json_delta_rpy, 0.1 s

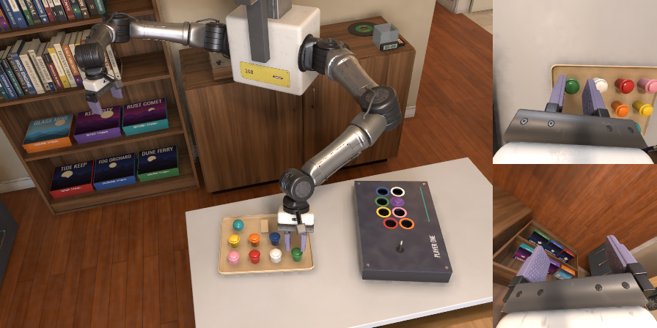R 534 -360 1090, 1 2 -100, 100 7 2, 94. L 669 397 898, 39 15 -91, 36 -93 0, 30. Base. Camera 1331 727 1860, -62 -43 -66, -50 86 -10

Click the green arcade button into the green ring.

{"left": {"position": {"x": 0.5, "y": 0.4, "z": -6.0}, "rotation": {"roll": 0.0, "pitch": -0.3, "yaw": 0.0}}}
